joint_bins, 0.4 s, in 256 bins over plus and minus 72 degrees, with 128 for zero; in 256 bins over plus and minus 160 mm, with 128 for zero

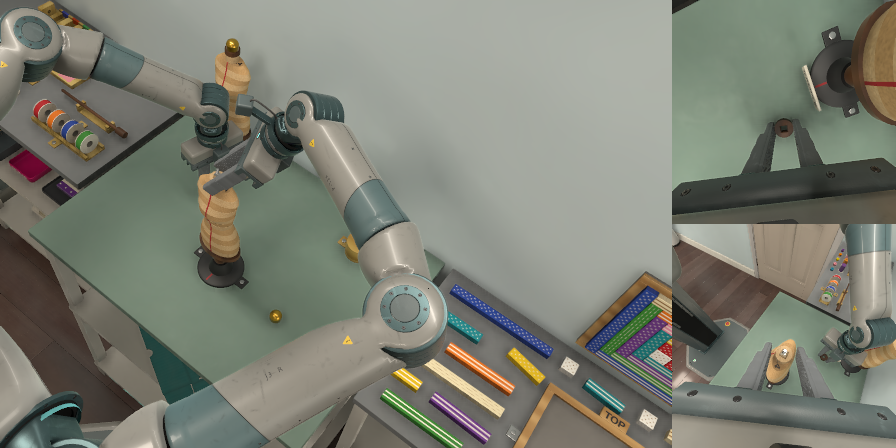R joints 109 30 -96 94 -45 69 -54, 559 8 309, -24 55 -80, 92 39 0, 43. L joints 100 21 -126 78 -72 62 126, 702 164 13, 0 0 -100, 98 -22 0, 30. Torso joints 659. Base. Camera 51 -503 1199, 52 27 -81, 60 -79 13

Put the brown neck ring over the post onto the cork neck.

129 131 129 126 129 133 125 85 132 129 129 132 128 130 127 54 128 128 128 128
